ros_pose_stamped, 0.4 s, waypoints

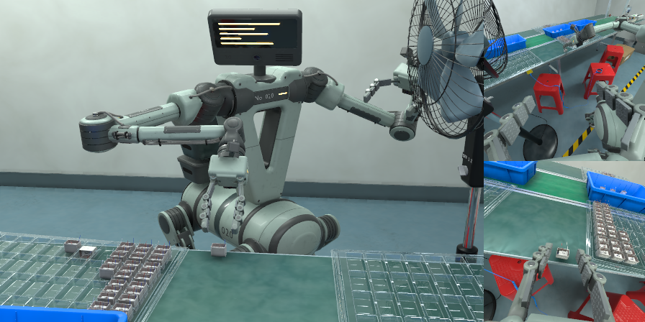R 505 -476 62, 56 -59 -58, -73 -69 0, 51. L 469 107 220, 10 -88 -47, -97 -20 16, 116. Camera 1359 -1088 555, -74 59 -32, 62 78 -1
right_pose: {position: {x: 0.5054, y: -0.4756, z: 0.0624}, orientation: {x: 0.817, y: -0.353, z: 0.419, w: 0.180}}
right_gripper: {position: 0.0506}
left_pose: {position: {x: 0.4686, y: 0.1068, z: 0.2203}, orientation: {x: 0.689, y: -0.508, z: 0.352, w: 0.378}}
left_gripper: {position: 0.1160}

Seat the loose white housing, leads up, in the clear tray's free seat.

right_pose: {position: {x: 0.5140, y: -0.4855, z: 0.0397}, orientation: {x: 0.817, y: -0.352, z: 0.419, w: 0.180}}
right_gripper: {position: 0.0412}
